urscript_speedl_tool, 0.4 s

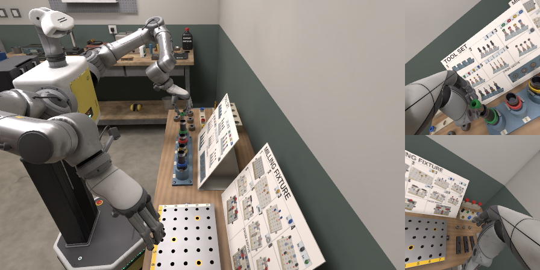R -143 442 322, 0 100 0, 86 0 -51, 104, tips 9 -10 133, 25 112 135, 7 113 135, -11 113 131. L -99 542 1033, 1 100 0, -100 1 -7, 17, tips 16 -34 134, 25 -68 135, 6 -66 136, -11 -61 132. Base. Camera 735, 0 55 84, 100 0 0

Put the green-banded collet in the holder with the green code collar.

speedl(in_tool([0.001, 0.000, 0.000, 0.00, 0.00, 0.00]), a=5) # right
rq_move(0) # right
set_thumb([0.000, 0.000, 0.000]) # right
set_index([0.000, 0.000, 0.000]) # right
set_middle([0.000, 0.000, 0.000]) # right
set_ring([0.000, 0.000, 0.000]) # right
speedl(in_tool([-0.001, 0.001, 0.010, 0.00, 0.00, 0.00]), a=5) # left
rq_move(250) # left
set_thumb([0.000, 0.000, 0.000]) # left
set_index([0.000, 0.000, 0.000]) # left
set_middle([0.000, 0.000, 0.000]) # left
set_ring([0.000, 0.000, 0.000]) # left
set_base([0.000, 0.000, 0.000])
